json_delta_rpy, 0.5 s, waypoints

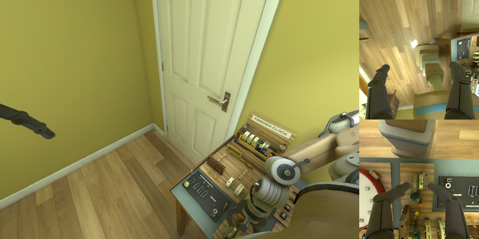R 109 -302 85, -4 25 -97, 99 17 0, 37, tips 0 -27 146, 0 26 147. L 400 160 530, 0 0 -100, 0 -100 0, 126, tips 0 75 146, 0 -74 147. Base. Head -30 40. Camera 88 -44 741, 66 -38 -65, -50 -87 0

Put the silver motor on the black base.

{"right": {"position": {"x": -0.4, "y": 0.9, "z": -7.9}, "thumb": {"thumb_x": 0.0, "thumb_y": -0.2, "thumb_z": 0.1}, "index": {"index_x": 0.0, "index_y": 0.0, "index_z": -0.2}}, "left": {"position": {"x": 0.4, "y": -0.1, "z": 0.1}, "rotation": {"roll": -0.1, "pitch": -0.1, "yaw": 0.0}}, "base": {"forward": -0.1, "left": 0.2, "turn_left": 0.0}, "head": {"pan": 0.1, "tilt": 0.0}}
